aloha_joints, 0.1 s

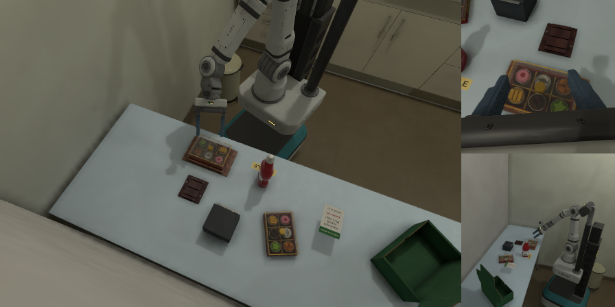R joints 14 0 138 -99 -37 -120, 496 28 833, 60 47 -65, 63 -78 2, 74. Torso joints 256. Base. Camera 841 390 1618, -37 -28 -88, -65 76 3
[0.244, -0.005, 2.410, -1.723, -0.648, -2.097, 0.67, 0.256, 0.000, 0.000, 0.000]

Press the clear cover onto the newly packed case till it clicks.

[0.262, -0.035, 2.405, -1.779, -0.667, -2.043, 0.73, 0.256, 0.000, 0.000, 0.000]
